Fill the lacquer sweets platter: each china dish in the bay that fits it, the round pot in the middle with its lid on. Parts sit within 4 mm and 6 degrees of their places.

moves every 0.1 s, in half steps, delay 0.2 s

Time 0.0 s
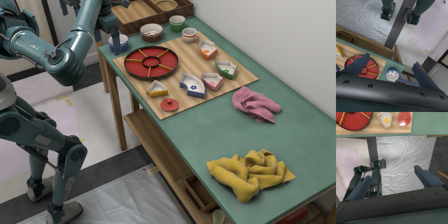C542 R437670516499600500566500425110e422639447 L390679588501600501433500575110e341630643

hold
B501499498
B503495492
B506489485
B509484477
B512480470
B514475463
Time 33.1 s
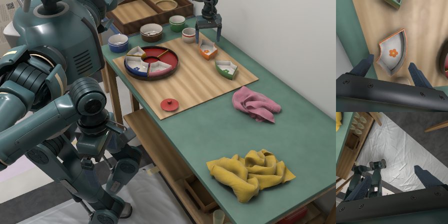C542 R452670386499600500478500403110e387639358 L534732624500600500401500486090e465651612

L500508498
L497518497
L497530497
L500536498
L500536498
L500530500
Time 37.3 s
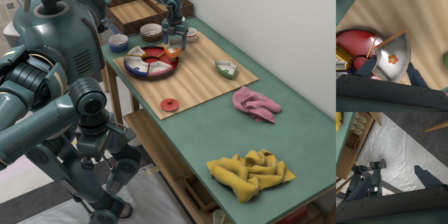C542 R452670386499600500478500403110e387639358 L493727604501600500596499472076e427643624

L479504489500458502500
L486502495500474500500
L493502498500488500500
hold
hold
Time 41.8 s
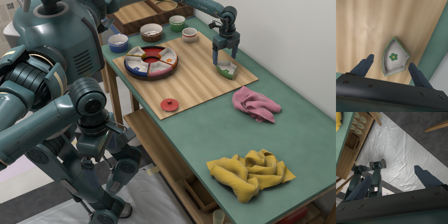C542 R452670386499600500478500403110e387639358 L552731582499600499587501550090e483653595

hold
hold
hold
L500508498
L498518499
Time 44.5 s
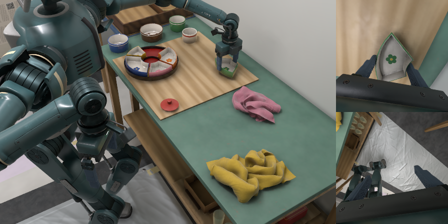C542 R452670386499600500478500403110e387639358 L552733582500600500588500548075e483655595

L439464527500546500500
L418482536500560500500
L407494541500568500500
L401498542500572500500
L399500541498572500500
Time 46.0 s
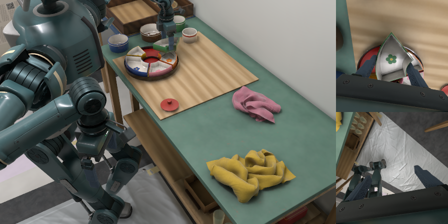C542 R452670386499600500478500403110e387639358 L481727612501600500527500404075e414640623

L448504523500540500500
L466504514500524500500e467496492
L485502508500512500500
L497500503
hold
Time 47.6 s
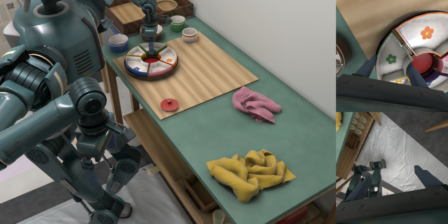C542 R452670386499600500478500403110e387639358 L468738618500600501494501400075e408638622

L500502500
L500502500500498500500
hold
L500502500500500500500
L500502500500500500511
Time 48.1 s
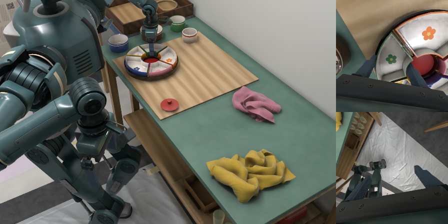C542 R452670386499600500478500403110e387639358 L468739618500600501494501400075e409638622

hold
L500500500
L500484500
L502466501e476496495
L513454509e483500496
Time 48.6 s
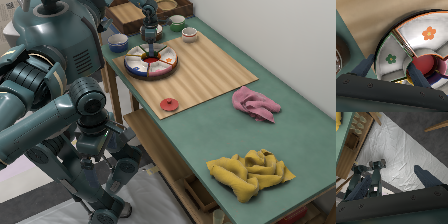C542 R452670386499600500478500403110e387639358 L468738618500600501494501400086e409638622

L528452520500500500504e496502499
L553466539
L573484554
L590496567
L598500575
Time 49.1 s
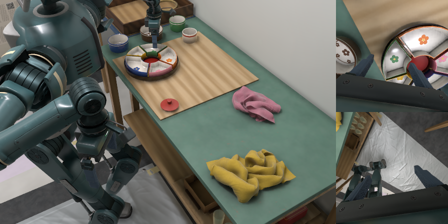C542 R452670385499600500478500403110e387639358 L476728624500600501495501400090e412639623

L601500578500500498500
L599500577
L591500571
L579502561
L556502544
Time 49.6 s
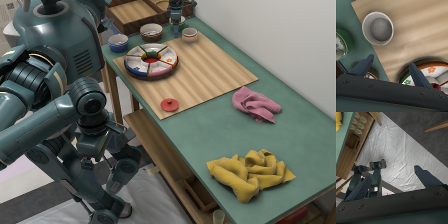C542 R452670386499600500478500403110e387639358 L502728644500600500495500400090e439645622

L533500527
L513500513
L503502505500500500500
L500502502
hold
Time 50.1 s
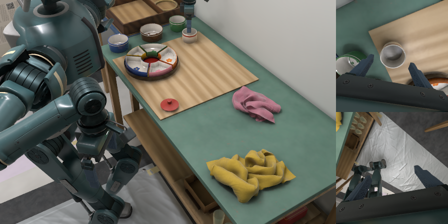C542 R452670386499600500478500403110e387639358 L513728652500600500495500400090e451647619

hold
L500508498
L500516498
L499526496
L500532498
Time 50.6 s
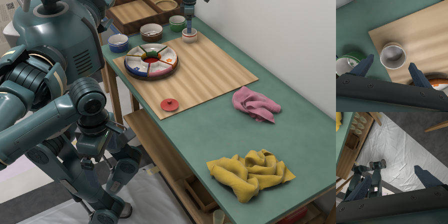C542 R452670386499600500478500403110e387639358 L513730652500600500495500400090e452648619

L500534498
L500528500
L500518500
L500510500
hold
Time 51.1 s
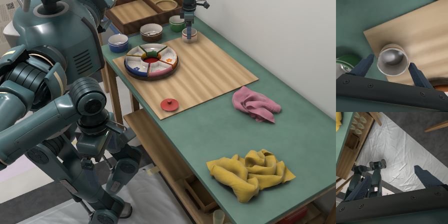C542 R452670386499600500478500403110e387639358 L513737652500600500495500400090e455650617

hold
L500500500500500500470
hold
hold
hold
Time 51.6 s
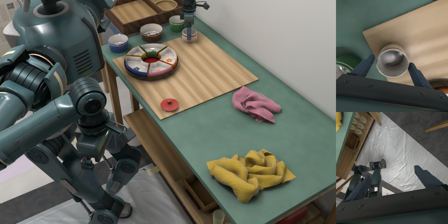C542 R452670386499600500478500403110e387639358 L513737652500600500495500400078e455650617

hold
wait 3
L500484500
L500464498
L494444491
L483436479
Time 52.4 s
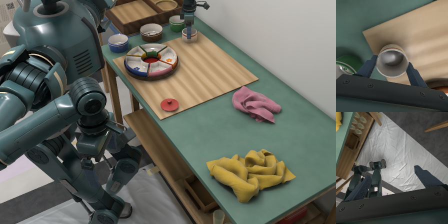C542 R452670386499600500478500403110e387639358 L513734652500600500495500400073e453649618

L463446459
L446464437e411484522
Re500502498 L428480417e399492516
L417492403e401494509
L413500396e408490502
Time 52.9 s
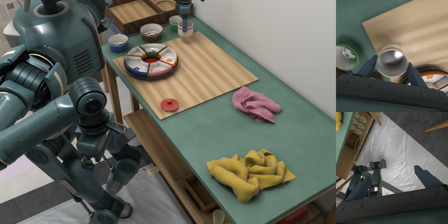C542 R452670386499600500478500403110e387639358 L501722639500600501495501400073e432644624

L411504396499500502500e419488497
L411502396e428486493
L411502398e434482489
L420504406e444486489
L431506420e458490490
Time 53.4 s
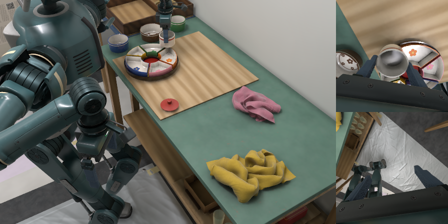C542 R452670386499600500478500403110e387639358 L481722614500600501495501400073e410640623

L451506442e471494493
L471504466
L486502485
hold
L500500498
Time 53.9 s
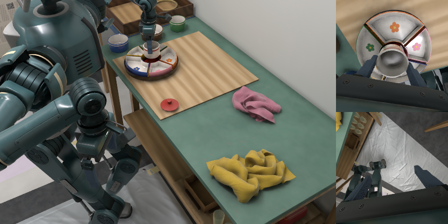C542 R452670386499600500478500403110e387639358 L467723598500600500495500400073e402639621

hold
L500500500
L500504502
L500512502
L500520500
L498528500498500500500
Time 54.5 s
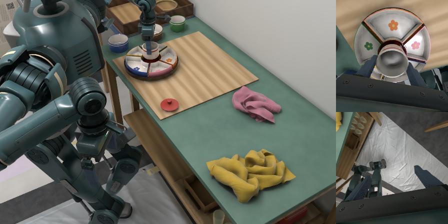C542 R452670386499600500478500403110e387639358 L467725598500600500495500400073e403639621

L498532500
L500532500
L502524500
L500516500
L500510500
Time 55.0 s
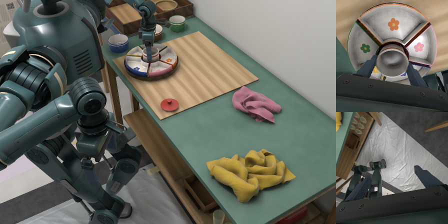C542 R452670386499600500478500403110e387639358 L467732598500600499495499400073e407639622

L500506500
hold
hold
L500500500500500500512
L500498500
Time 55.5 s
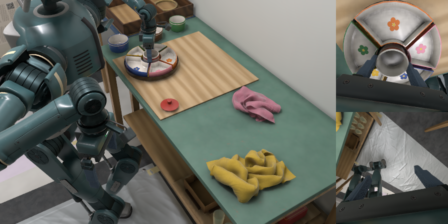C542 R452670386499600500478500403110e387639358 L467734598500600499495499400073e408640622

L500488500
L500476498e483504496
L505470486
L514472472500500500460
L526484444500500500460
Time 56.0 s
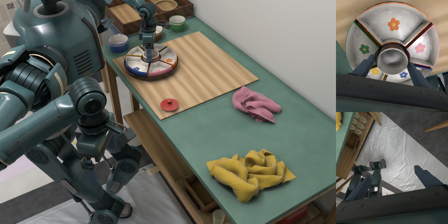C542 R452670386499600500478500403110e387639358 L467730597500600499495499400085e406640622

L536494417500500500460
L544500393500500500461
L547500380
L543500372
L538500369500500500500
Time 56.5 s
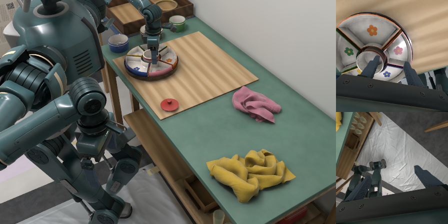C542 R452670386499600500478500403110e387639358 L476728577500600500495500400053e430644624

L532500371
L528502368500500500500e655518427
L521504374e640512415
L515508385500500500500
L509514411
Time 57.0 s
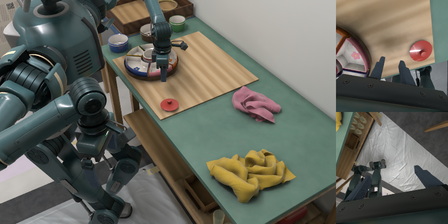C542 R452670386499600500478500403110e387639358 L485728542500600500494500400037e471649608

L506516439
L505512468
L502510489
hold
hold
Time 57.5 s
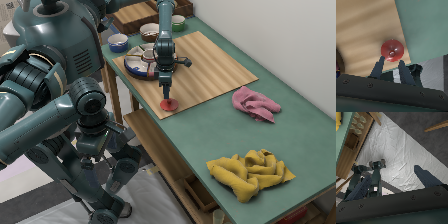C542 R452670386499600500478500403110e387639358 L488731524500600500495500400037e484653595

hold
L504508501
L511518503
L509528504
L507534502
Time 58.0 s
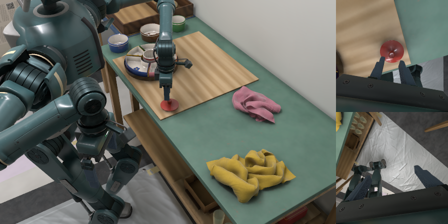C542 R452670386499600500478500403110e387639358 L489734525500600500495500400037e483654595

L502534501
L500528500
L500520500
L500510500e503498497
L500504500
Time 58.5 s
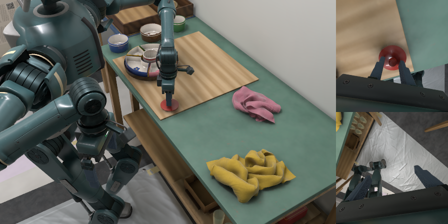C542 R452670386499600500478500403110e387639358 L489741525500600500494500400037e484658594

hold
hold
L500500500500500500472
hold
hold
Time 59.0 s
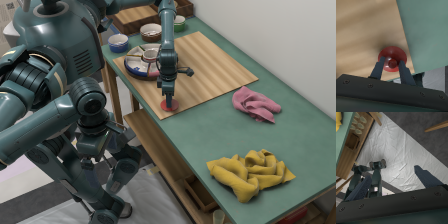C542 R452670386499600500478500403110e387639358 L489742525500600500494500400033e484657593

hold
hold
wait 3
L500484500
L500466502
L500442510
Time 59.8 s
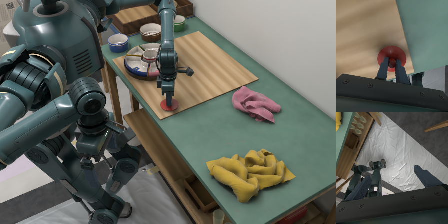C542 R452670386499600500478500403110e387639358 L489741525500600500494500400019e484657594

L500428525
L500428551
L500438578
L497462599
L493482615
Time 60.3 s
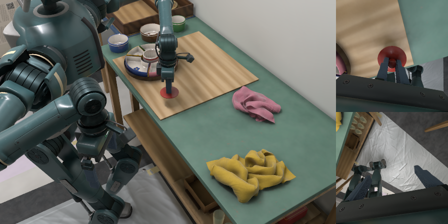C542 R452670386499600501478500403110e387639358 L489724536500600500495500400019e473649606

L484494619
L477498619
L470500614
L461502612e362492523
L451500611e359494514
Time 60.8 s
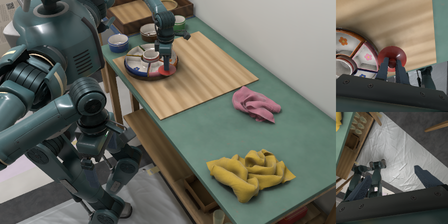C542 R452670386499600501478500403110e387639358 L484721567500600500495500400019e439645622

L443500606e362492500
L445500596e380490488
L451500580
L462500556
L477500534
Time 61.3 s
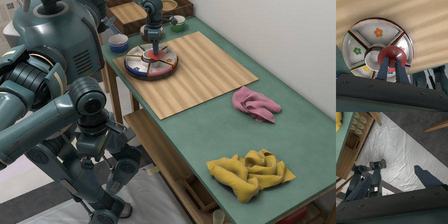C542 R452670386499600500478500403110e387639358 L471722591500600500495500400019e405643622

L490500517
hold
hold
hold
L500502500
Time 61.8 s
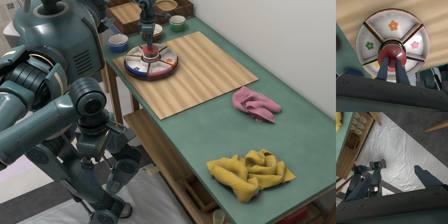C542 R452670386499600500478500403110e387639358 L467722598500600500495500400019e401641620

L500506500500500498500
L500512500
L500516500501500498500
L500518500
L500518498
L498514500
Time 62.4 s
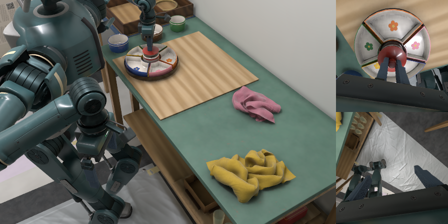C542 R452670386499600500478500403110e387639358 L467724598501600500495501400019e401641621

L500510500
L500506500
hold
L500500500
hold
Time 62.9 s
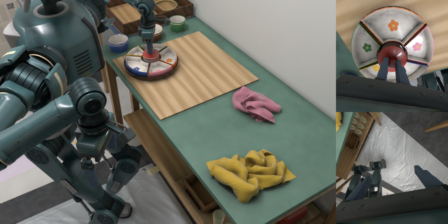C542 R452670386499600500478500403110e387639358 L467727598501600501494501400019e403641621

hold
L500500500500500500512
hold
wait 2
L500492500500500500540e491508498
L500476500500500500540
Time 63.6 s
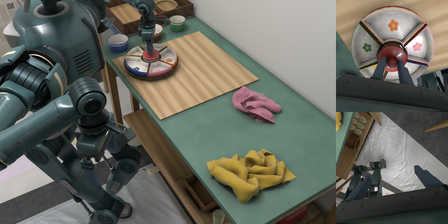C542 R452670386499600500478500403110e387639358 L467727598501600501494501400031e403641621

L500454500500500500540
L500434500500500500540
L500422500500500500540
L500420498499500502534e484500494
Re498498500 L500432500e489504497
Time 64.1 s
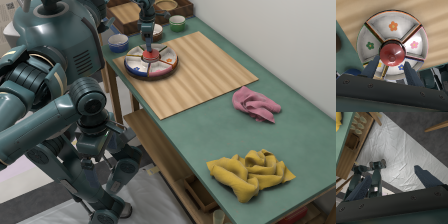C542 R452670386499600500478500403110e387639358 L467714598501600501495501400075e397641619

L500452500e495502497
L500474500
hold
L500498500
hold
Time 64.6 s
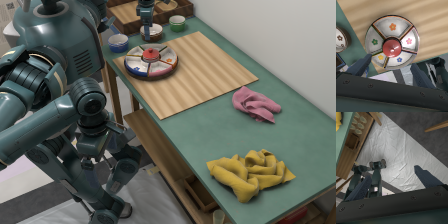C542 R452670386499600500478500403110e387639358 L467702598500600500495500400100e395641618

hold
hold
hold
hold
hold
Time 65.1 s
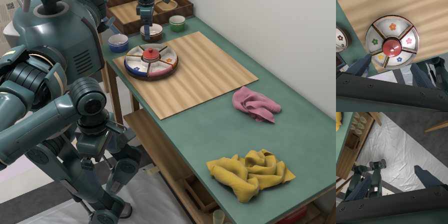C542 R452670386499600500478500403110e387639358 L467702598500600500495500400100e395641618

hold
hold
hold
hold
hold
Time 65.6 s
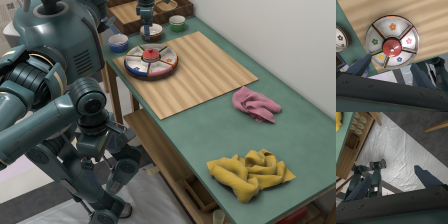C542 R452670386499600500478500403110e387639358 L467702598500600500495500400100e395641618

done
